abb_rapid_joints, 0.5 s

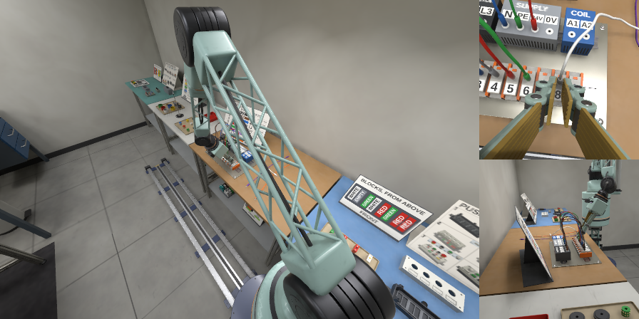R joints -10 54 106 -71 32 144, 836 -34 80, 19 -48 -86, -93 -36 -1, 10. Torso joints 227. Base. Head -20 44. Camera 57 182 861, 67 -25 -70, -34 -94 0
MoveAbsJ [-9.8,54.3,106.5,-70.5,32.4,144.4], vmax, fine, tool0;
g_MoveTo 10.4;
Set_torso [227.4];
Set_base [0.0,0.0,0.0];
Set_head [-20.1,44.1];

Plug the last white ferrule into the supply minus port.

MoveAbsJ [-10.4,53.2,107.0,-69.4,33.0,143.0], vmax, fine, tool0;
g_MoveTo 18.4;
Set_base [-0.1,0.0,0.0];
